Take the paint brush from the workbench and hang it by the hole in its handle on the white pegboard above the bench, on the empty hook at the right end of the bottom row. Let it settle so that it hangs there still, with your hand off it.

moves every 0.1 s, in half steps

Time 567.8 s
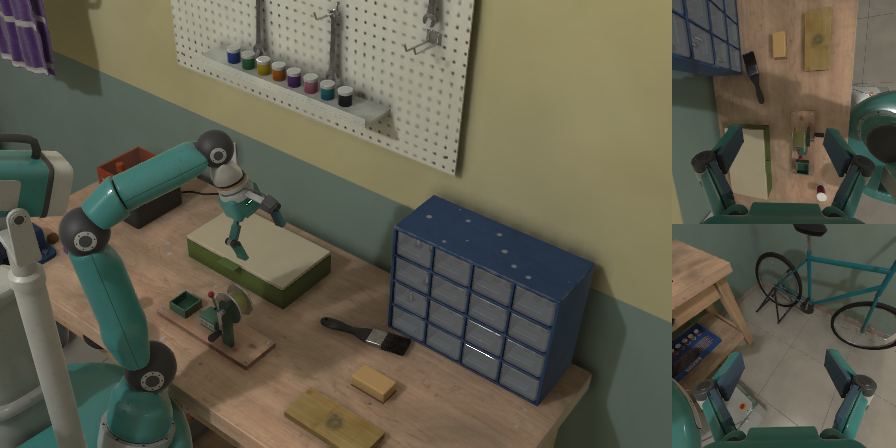C535 R399792410582556490492494400096e318730473 L467753591535594500435524428096e387729566

R500498500 L500498500
L503500500500504503500
L506504499502510504500
L509510502501516506500
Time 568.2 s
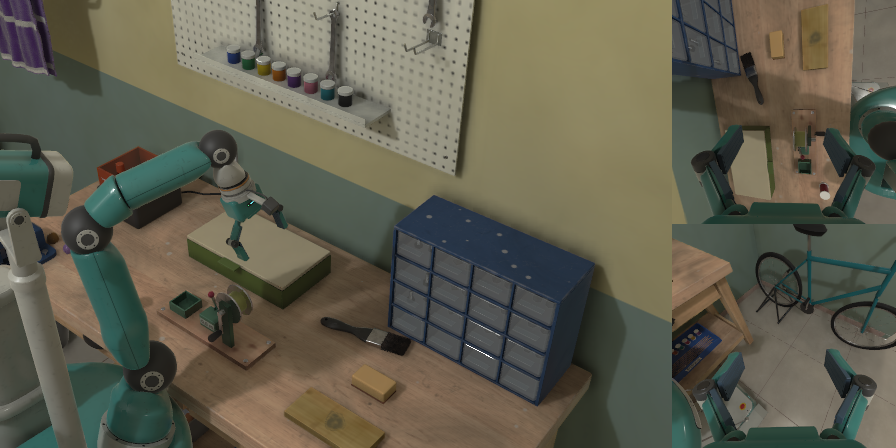C535 R399792410582556490492494400096e318730473 L468754591533595499431523432096e388729567

L513514502500522510500
L517518500501528513500
L519522501501532513500
L518526503501534513500
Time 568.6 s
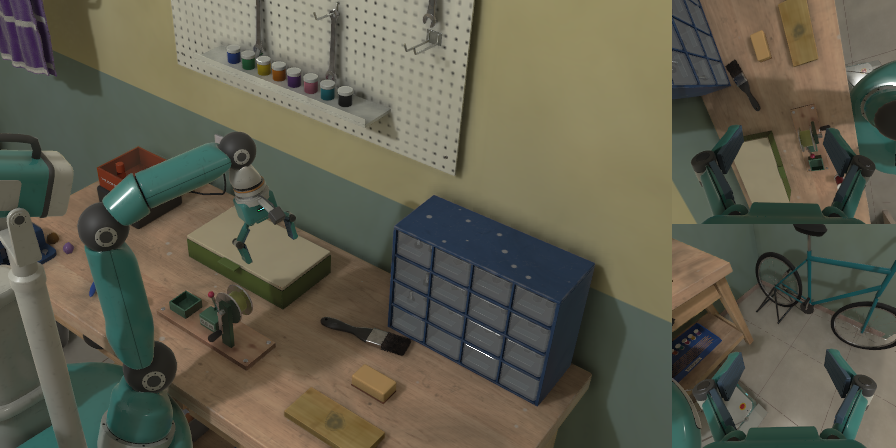C535 R399792410582556490492494400096e318730473 L471758591524597494418517446096e396727567

L518526503501534513500
L518526503498534513500
L515528503498536513500
L515528503498536513500
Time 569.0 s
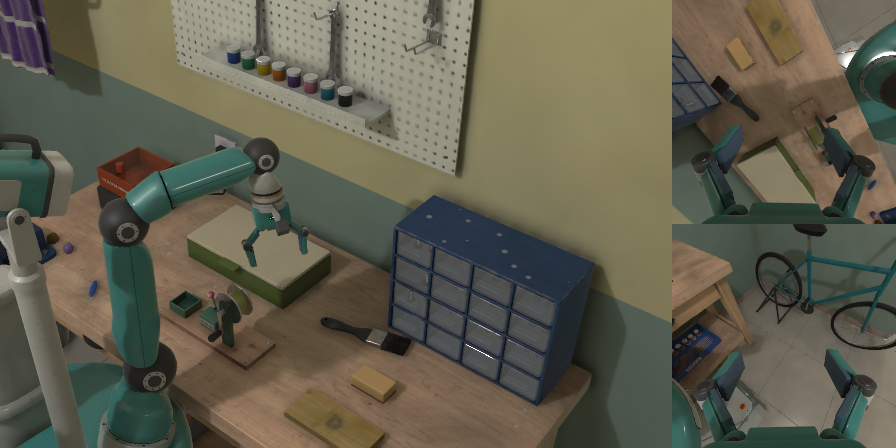C535 R399792410582556490492494400096e318730473 L475764592512599488405508470096e405726570

L513528502498534513500
L515528503499534512500
L514528505499534512500
L514526505498534513500
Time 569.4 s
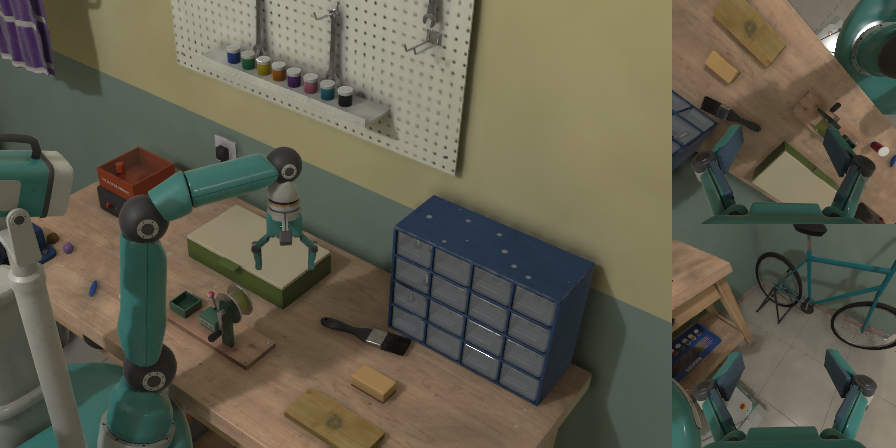C535 R399792410582556490492494400096e318730473 L478772593497599486400497499096e413727574

L514526505496534512500
L514526508497534510500
L514526508499534512500
L516526509498536513500
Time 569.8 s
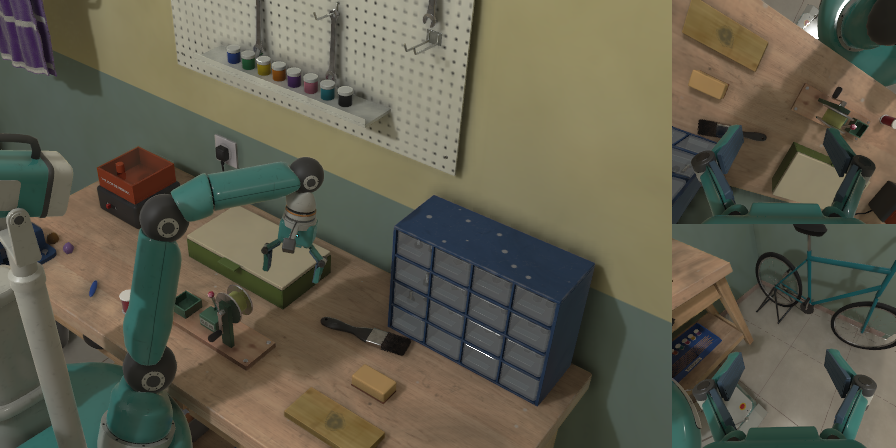C535 R399792410582556490492494400096e318730473 L481778594484598486404488525096e422729577

L517526510496536512460
L519524511497534510460
L516524512497534510460
L516524512496534512500
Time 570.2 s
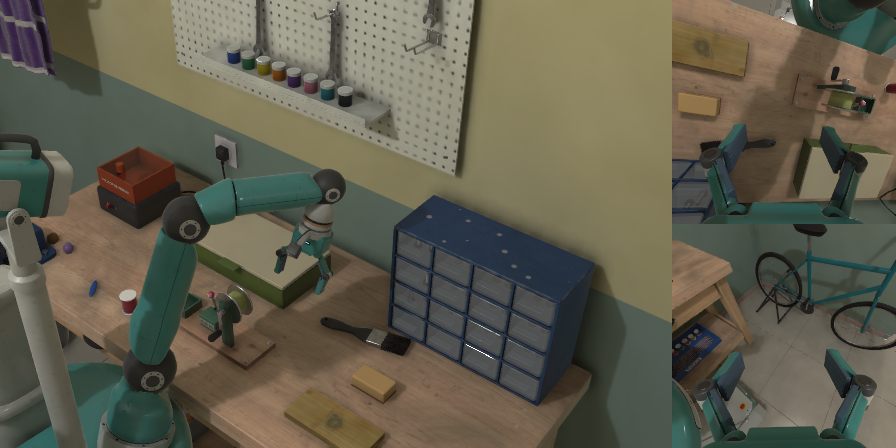C535 R399792410582556490492494400096e318730473 L485784597472595489416481550083e432732580

L518526513496534512463
L518526513496536512500
L515526513496536512500
L513526512496534512500
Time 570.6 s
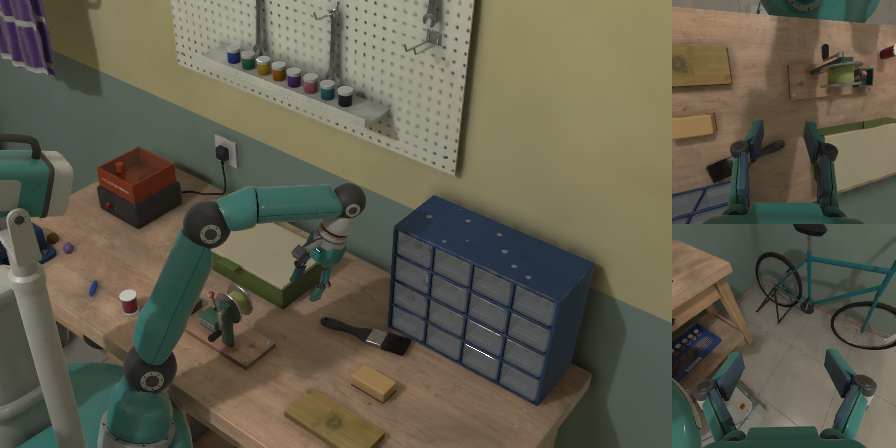C535 R399792410582556490492494400096e318730473 L489790600461592495434476571052e441736582

L515526511496534512500
L514526508496534512500
L512526507496534512500
L512524507496534512500
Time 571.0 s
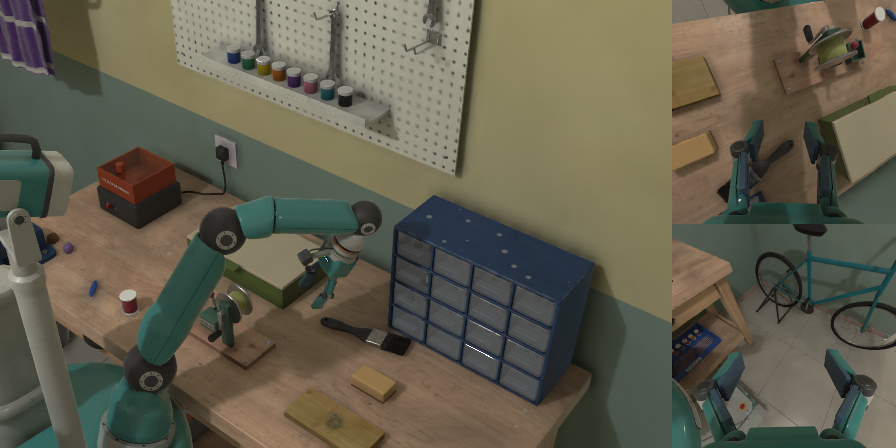C535 R399792410582556490492494400096e318730473 L492796601452588503457474586052e449740583

L512524507496534512500
L512526507496534512500
L514524505496534512500
L514524505498536513500
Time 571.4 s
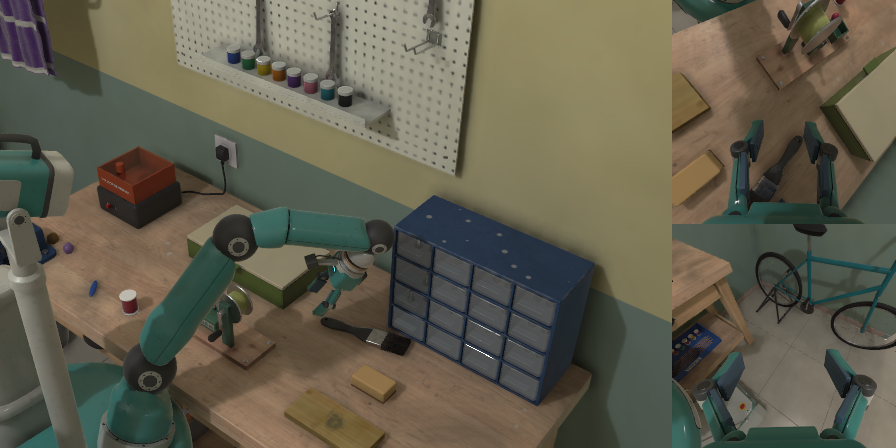C535 R399792410582556490492494400096e318730473 L495802603446583514484473595052e455743582

L515524506498536513500
L518522509496534512500
L520522510496534512500
L523522512496534512500
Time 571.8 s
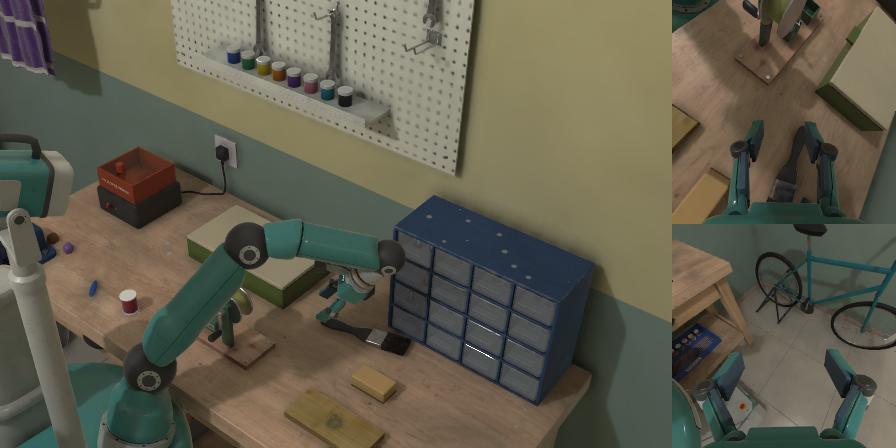C535 R399792410582556490492494400096e318730473 L499807605444578527512476596052e461747581

L527522515496534512500
L529524518493534512500
L529526524492534514500
L530528530491532516500
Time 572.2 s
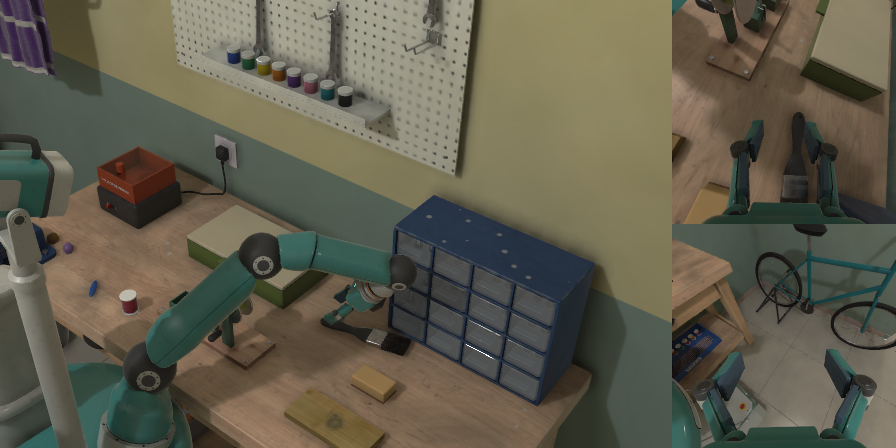C535 R399792410582556490492494400096e318730473 L506813609444574537539484591052e467753580

L532528534491532516500
L530528537489528515500
L525524533491524513500
L519520529495520511500
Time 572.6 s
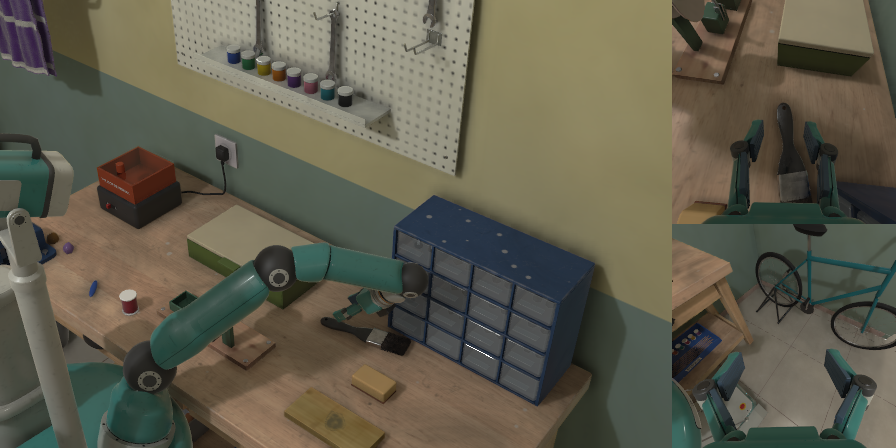C535 R399792410582556490492494400096e318730473 L512819616444571543557496582052e474762581

L512514521496514509500
L507508515496508505500
L506504509498506503500
L502500504
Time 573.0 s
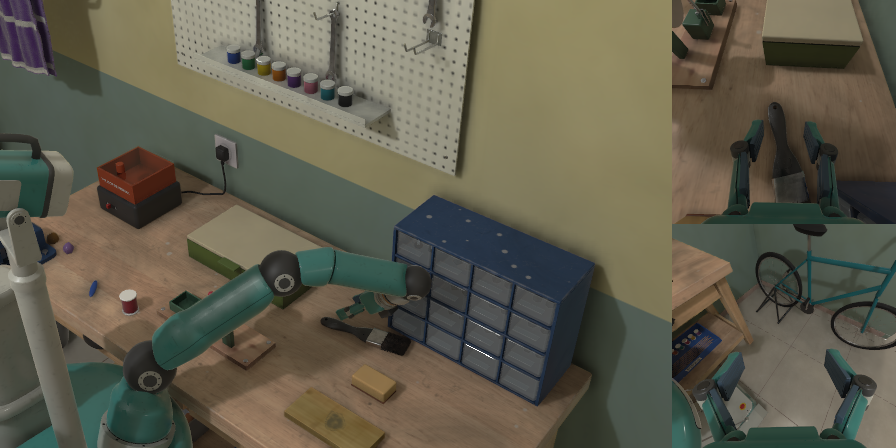C535 R399792410582556490492494400096e318730473 L513821619444569545562500578052e477765582

L500500503
hold
hold
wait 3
L498496499
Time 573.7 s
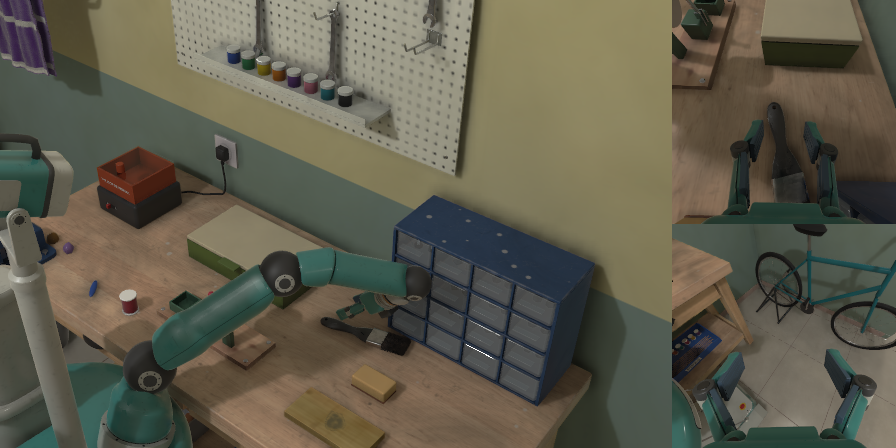C535 R399792410582556490492494400096e318730473 L513821619444569545562500578052e477766582

L498494499
hold
hold
L500500500
L502510497
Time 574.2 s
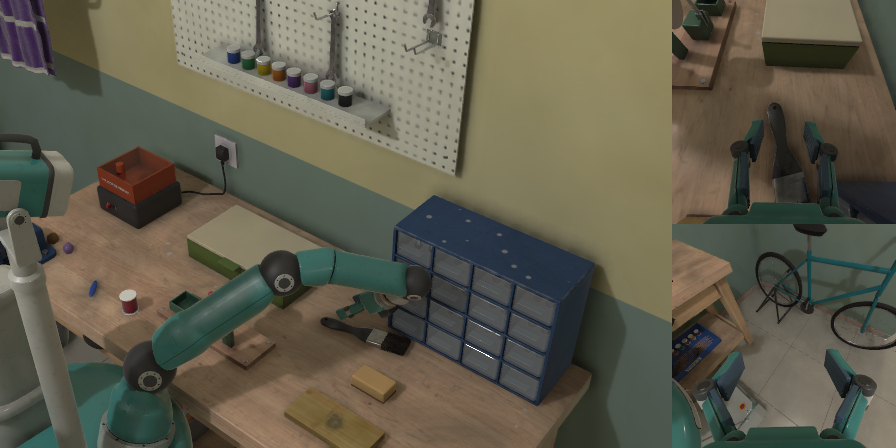C535 R399792410582556490492494400096e318730473 L513821619444569545562500578052e477765582

L505524494
L506536492
L503544492
L501540496
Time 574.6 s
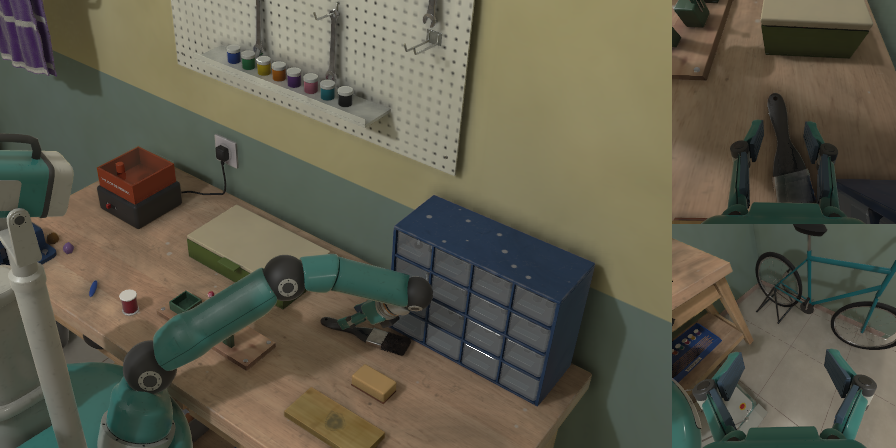C535 R399792410582556490492494400096e318730473 L514829617443569545562500578052e479768581

L500534500
L499524502
L499518502
L500510500
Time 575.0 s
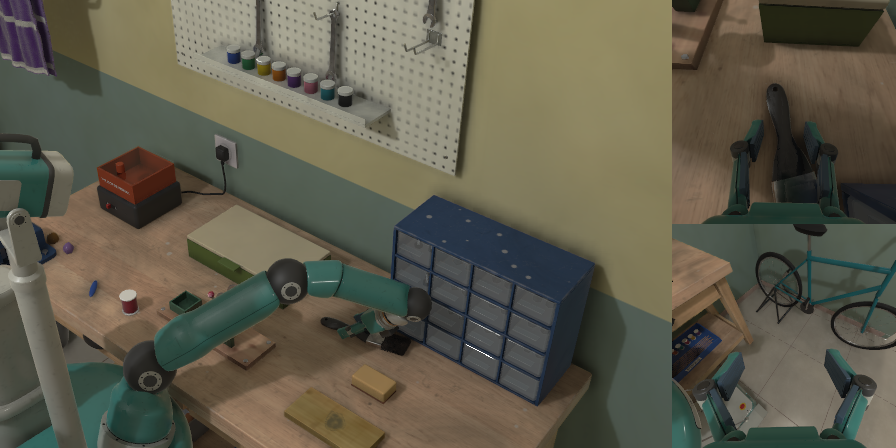C535 R399792410582556490492494400096e318730473 L514835617444569545562500578052e480771582

L500504500
hold
L500498500498500499475
hold
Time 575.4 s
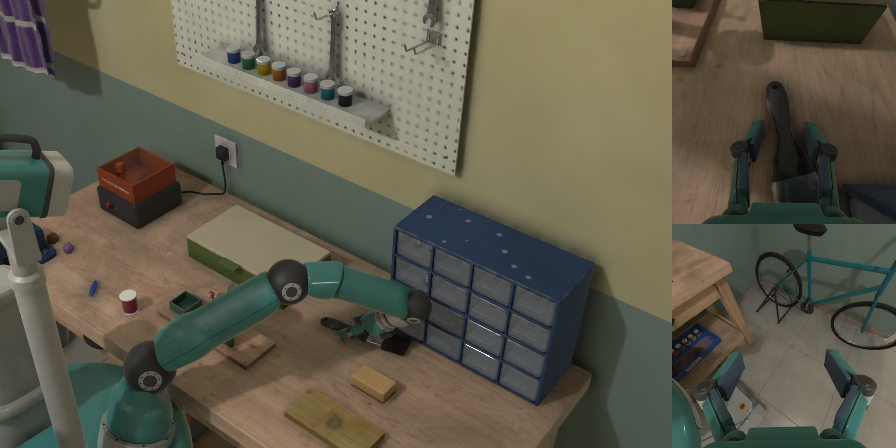C535 R399792410582556490492494400096e318730473 L514836617444570545562500578052e480771582

hold
hold
hold
hold
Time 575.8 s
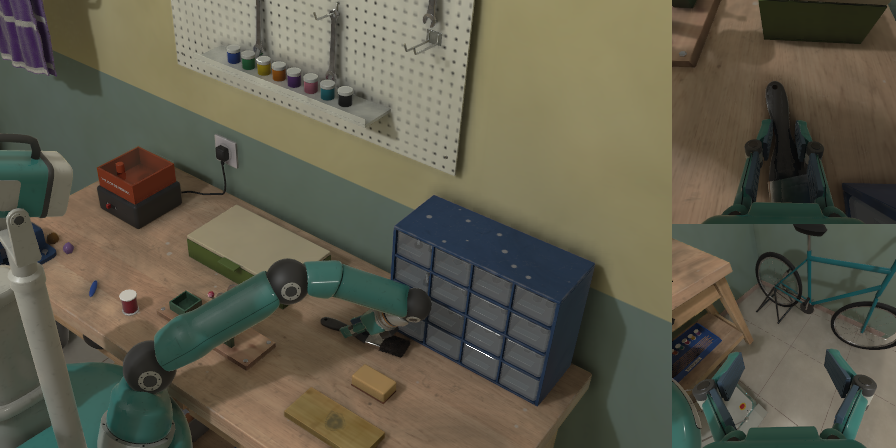C535 R399792410582556490492494400096e318730473 L514835617444570544562500578029e480771582

L499500502500500500490
L499500502500500500490
L499500502500500500490
hold
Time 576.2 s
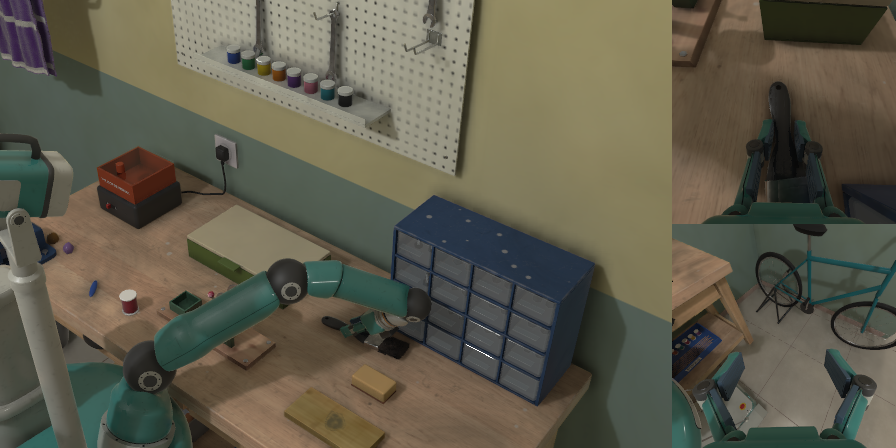C535 R399792410582556490492494400096e318730473 L514835617444570544562500579023e480771582

L500502500499502502490
L502502501499502502490
L502502501500502500490
L502502501500500500490
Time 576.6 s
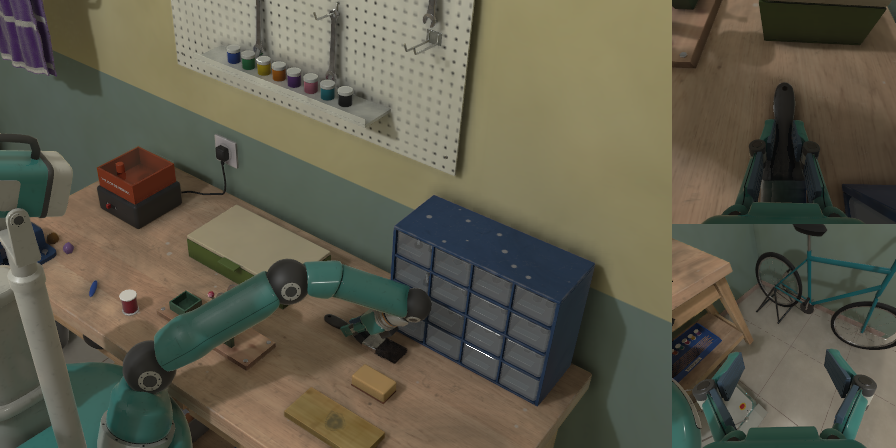C535 R399792410582556490492494400096e318730473 L514835617444569545562500578022e480771582

hold
hold
hold
R502488501e500492500 L500494500e500492500
R502474501e500476500 L500478500e500476500
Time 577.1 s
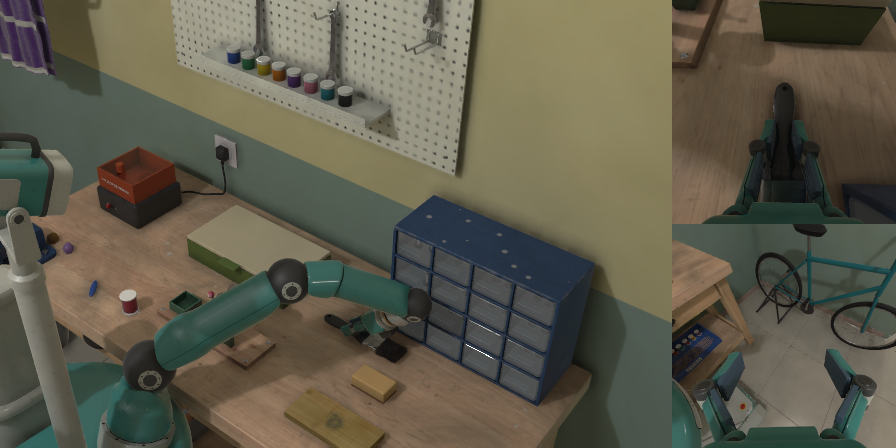C535 R399790410582556490492494400096e318729473 L514835617443569544562500578022e480771582

R499458502e500462500 L500460500e500460500
R497448500e499456502 L500446500e498452499
R498444499e498456503 L500444500e497452500
R500450500e499458502 L499450502e497454500
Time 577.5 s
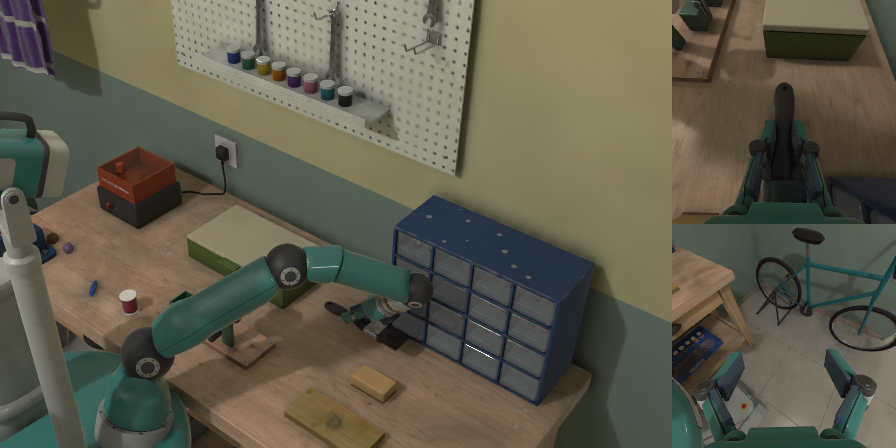C535 R399779410582556490492494401096e318720473 L514824617444570544562500578022e480761582

R499456502e500458500 L499456502e500458500
R499458502e501458498 L500456500e500458500
R500458500e501458498 L500456500e500458500
R500464500e502458497 L500464500e502460501
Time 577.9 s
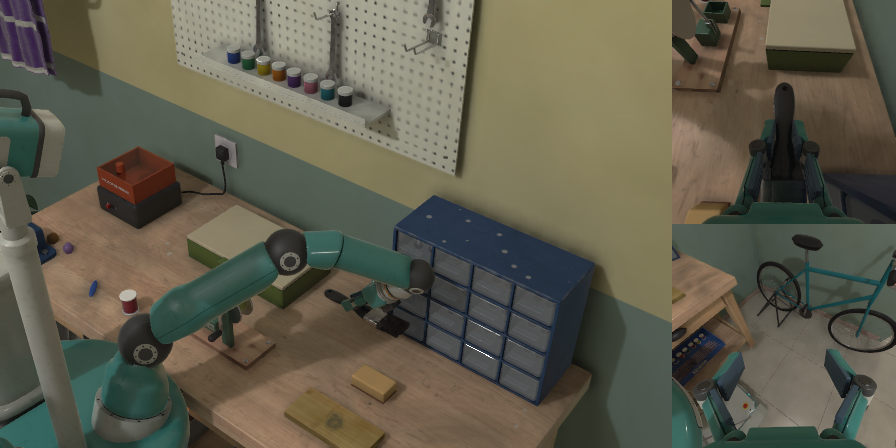C535 R399770410582556490492494401096e318711474 L514814617444570544562500578022e480752582

R500476500e504466495 L500478500e502472501
hold
hold
hold
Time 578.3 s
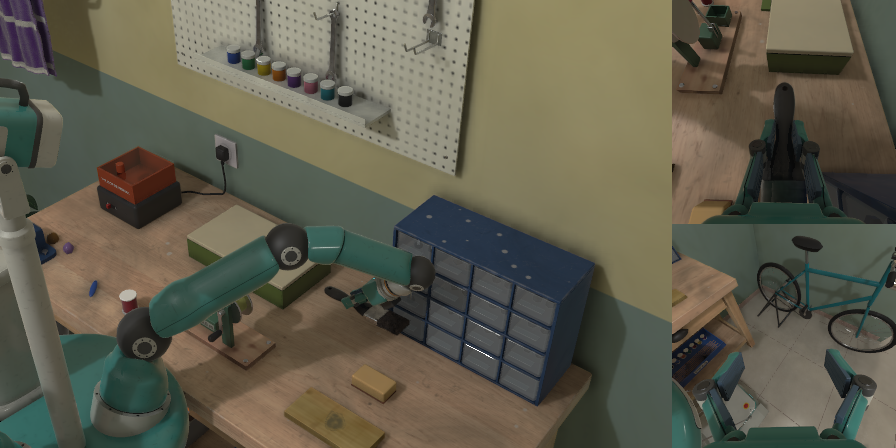C535 R399769410582556490492494400096e318707473 L514813617443569544562500578022e480748582

hold
hold
L495480496502506501500
L492462491504512501500
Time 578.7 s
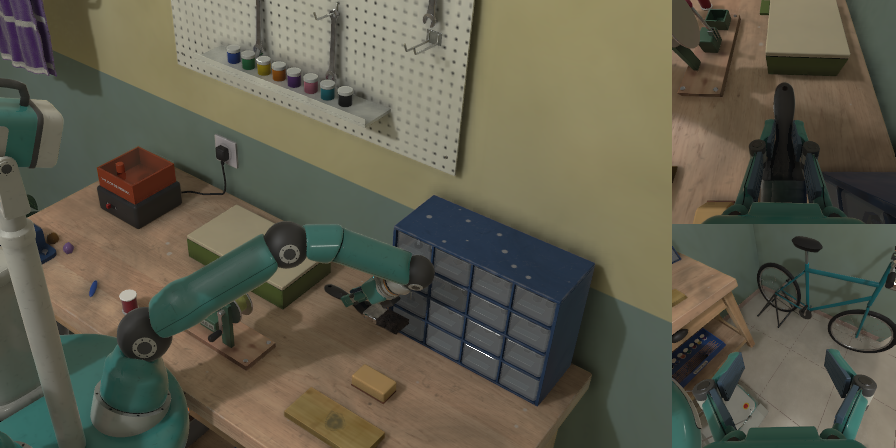C535 R399769410582556490492494400096e318707473 L514811617445569547564500576022e479747581

L485442484506518502500
R497498500 L481428481508522503500
L481414486509528504500
L482404491510532503500
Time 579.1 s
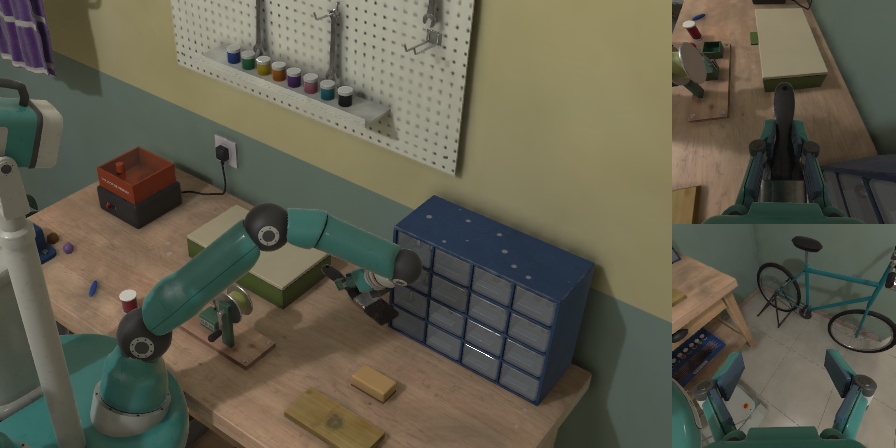C535 R399769410582556490492494400096e318707473 L511797614452565559576497565022e471734578

L486398502510532500500
L495396511510530500500
L501398518509528502500
L505400524509526502500
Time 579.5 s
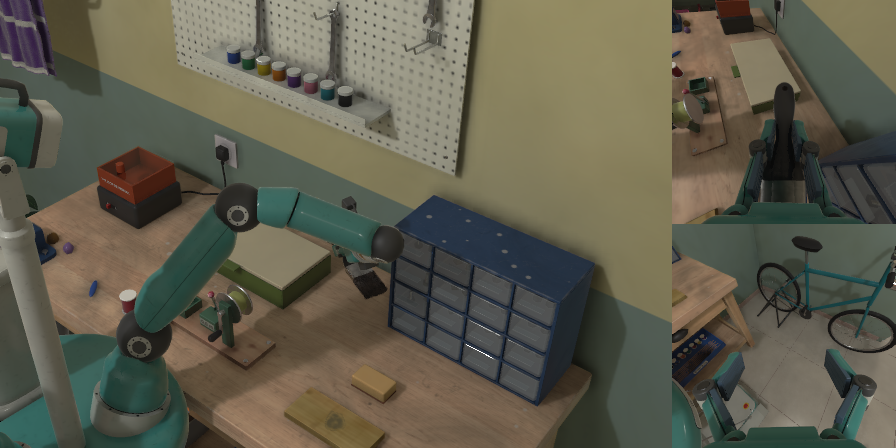C535 R399769410582556490492494400096e318707473 L509772616469560574590493543022e459721576

L507400525509526502500
L508400523509528502500
L507400520512530501500
L506400519512530501500
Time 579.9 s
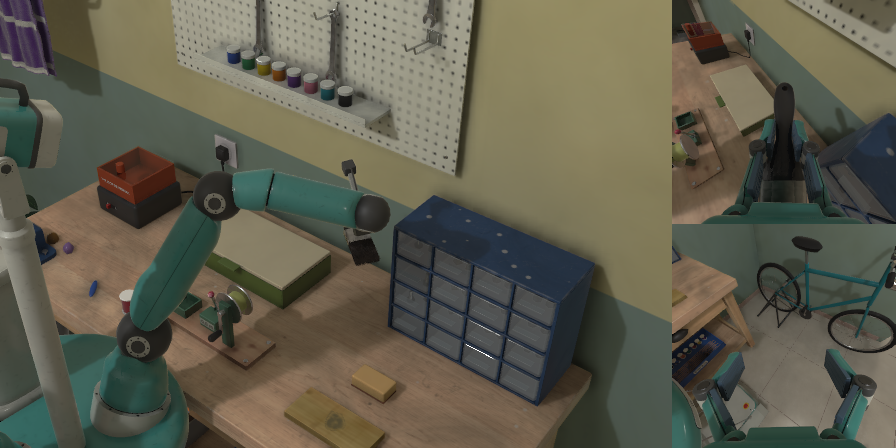C535 R399769410582556490492494400096e318707473 L511754620483555582596492525022e449715577

L504400515512530501500
L501400513512532501500
L496400509514534501500
L494400508513532499500
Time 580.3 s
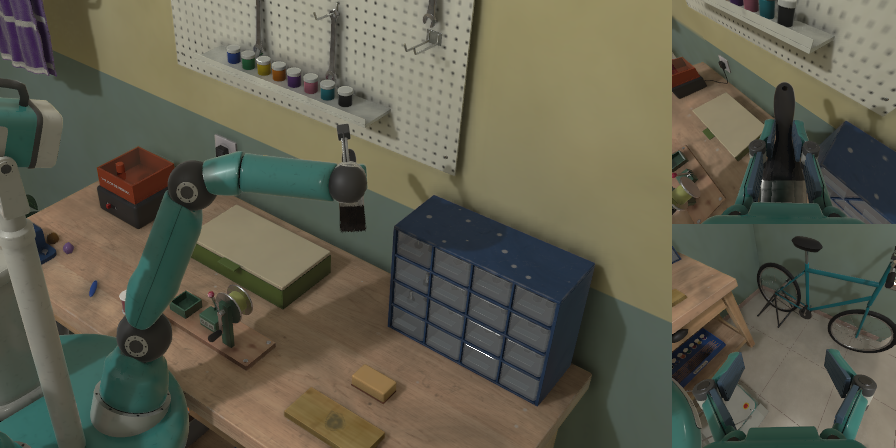C535 R399769410582556490492494400096e318707473 L511729623506546589600492497022e438710578

L493400510513532499500
L491398513514530498500
L491398516514530498500
L493398517513530499500
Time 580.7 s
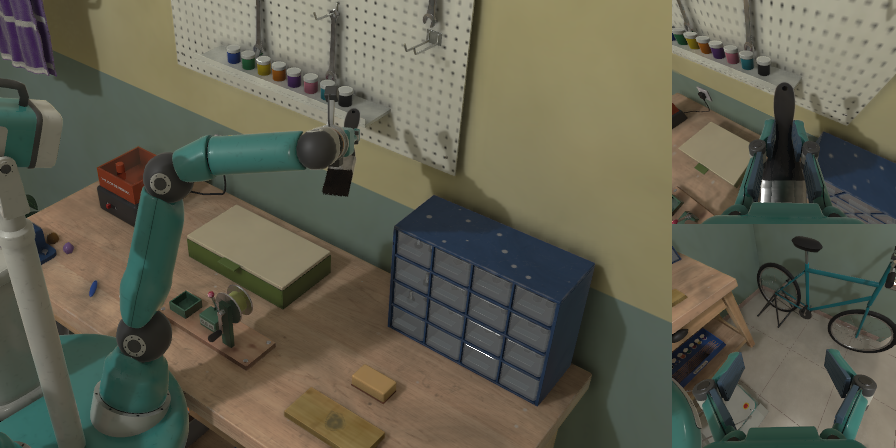C535 R399769410582556490492494400096e318707473 L509707626527537589596492474022e426707580

L497400518513530499500
L503402517514530498500
L513406512516530499500
L522414507518530499500
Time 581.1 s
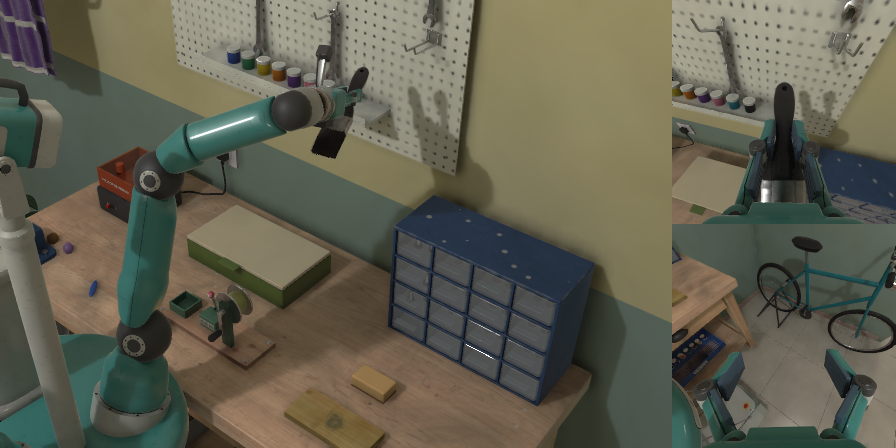C535 R399769410582556490492494400096e318707473 L511687629547528584588496453022e422707581

L527428500517528497500
L526442499514522498500
L520458497511516498500
L515470496508512499500
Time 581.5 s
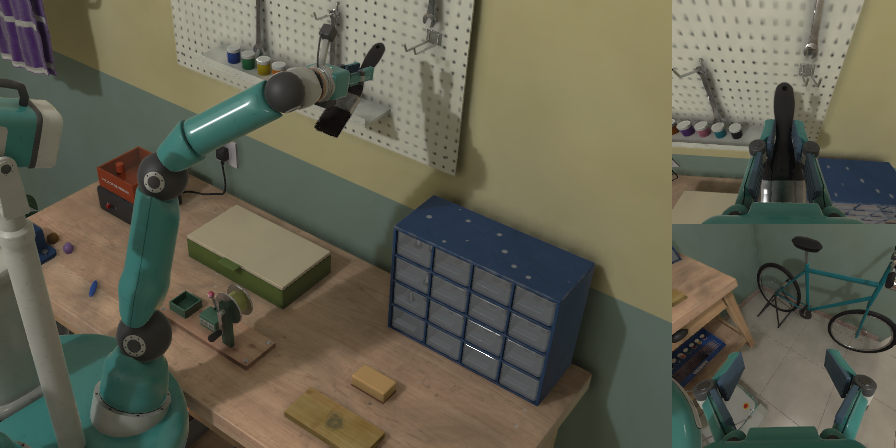C535 R399769410582556490492494400096e318707473 L515676629558520579580500440022e423707581

L510480497506508499500
L506488499503504500500
hold
hold
hold
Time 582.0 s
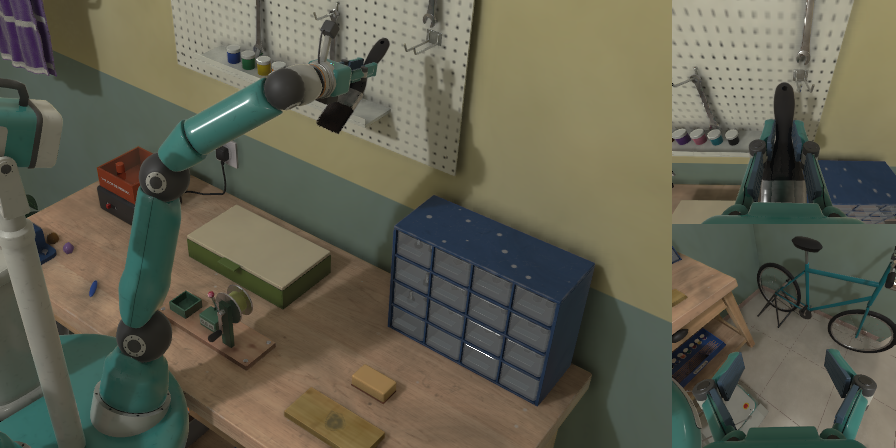C535 R399769410582556490492494400096e318707473 L517674628561518577578501437022e424707580

hold
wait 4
L502494501
L506490499
L514488501501502498500
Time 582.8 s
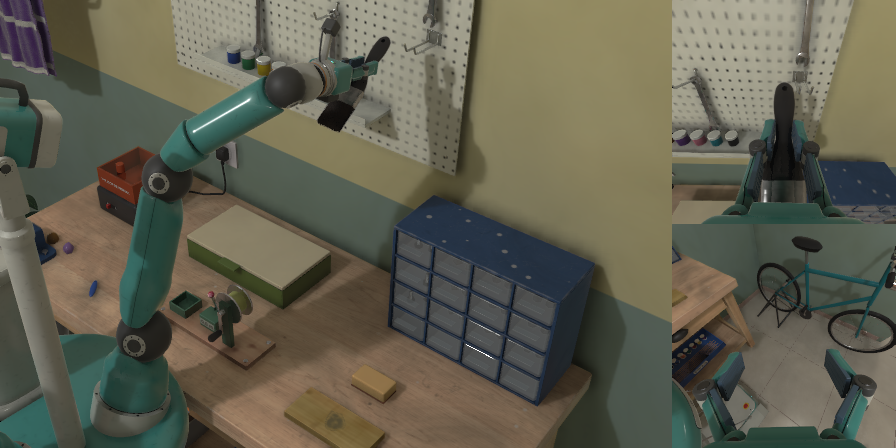C535 R399769410582556490492494400096e318707473 L518673628562518577578501437022e426707580

L524488501
L530492502
L532496504
L528498503
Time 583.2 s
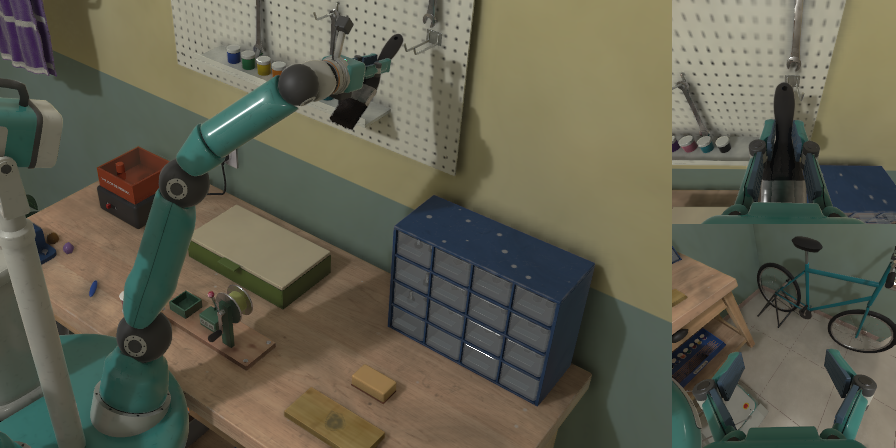C535 R399769410582556490492494400096e318707473 L524672629562518576577501437022e433709578

L520500503
L513502502
L508504503
L505506504
